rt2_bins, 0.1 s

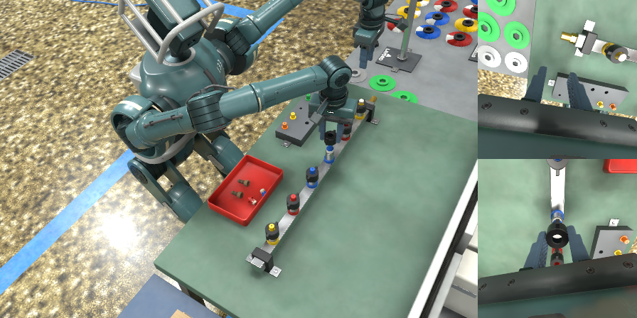R 494 35 144, 0 0 -100, -97 -23 0, 31. L 453 348 167, 0 0 -100, 1 -100 0, 34. Base. Camera 829 -722 986, -44 50 -74, 82 56 -11

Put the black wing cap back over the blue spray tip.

0 129 128 126 128 128 128 254 128 128 128 128 128 128 176 128 128 128
